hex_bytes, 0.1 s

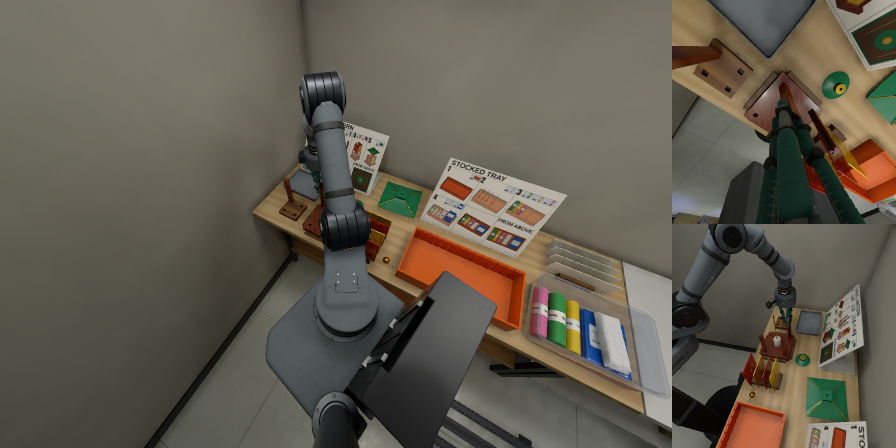R -66 714 668, 0 100 0, 55 0 83, 22. Camera 882, 0 83 56, 100 0 0

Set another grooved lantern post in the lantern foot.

80180181B800800800E63
